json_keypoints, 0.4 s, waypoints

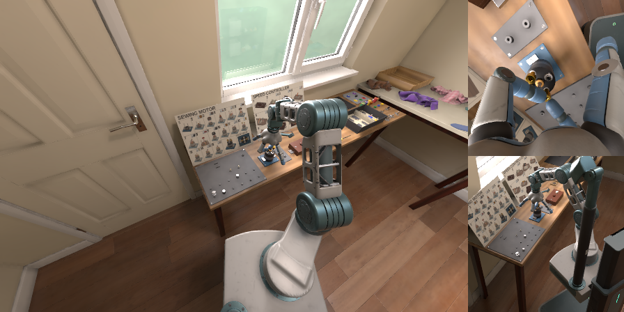R 611 -37 827, 0 0 -100, -59 80 0, 6, tips 0 -12 127, 115 0 146, 0 13 127, -114 0 146. Base. Head -1 50. Camera 16 162 1496, 64 -1 -77, -1 -100 0
{"arm": {"points": [610.6, -37.8, 947.2, 618.6, -47.8, 827.2, 602.8, -26.5, 827.3], "thumb": [0.0, -12.2, 127.0], "index": [114.6, 0.0, 145.7], "middle": [0.0, 13.3, 127.2], "ring": [-113.8, 0.0, 146.2]}, "base": [0.0, 0.0, 0.000], "head": [-0.011, 0.874]}

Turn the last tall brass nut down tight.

{"arm": {"points": [610.6, -37.5, 944.1, 608.4, -46.7, 824.1, 612.8, -27.2, 824.2], "thumb": [0.0, -7.8, 124.1], "index": [108.3, 0.0, 150.0], "middle": [0.0, 4.7, 120.7], "ring": [-109.3, 0.0, 149.6]}, "base": [0.2, 0.0, 0.000]}
